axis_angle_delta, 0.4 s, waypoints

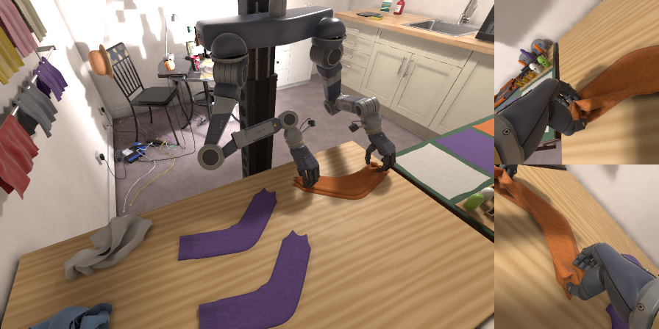R 366 -40 806, 2 1 -100, 99 14 2, 39, tips 15 20 124, 21 74 125, 4 74 125, -12 75 122, -27 77 109. L 438 243 806, 3 1 -100, -99 -14 -3, 40, tips 15 -20 124, 21 -74 125, 4 -74 125, -12 -75 122, -28 -77 109. Base. Camera 836 -507 1449, -67 31 -67, 44 90 -3

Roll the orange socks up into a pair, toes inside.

right position: 0.0 0.0 4.7; rotation: -0.18 0.19 0.96 0.1; gripper: 3.9; thumb: 0.0 0.0 0.0; index: 0.0 0.0 0.0; middle: 0.0 0.0 0.0; ring: 0.0 0.0 0.0; little: 0.0 0.0 0.0
left position: 0.1 0.0 4.7; gripper: 4.0; thumb: 0.0 0.0 0.0; index: 0.0 0.0 0.0; middle: 0.0 0.0 0.0; ring: 0.0 0.0 0.0; little: 0.0 0.0 0.0
base: 0.0 0.0 0.0
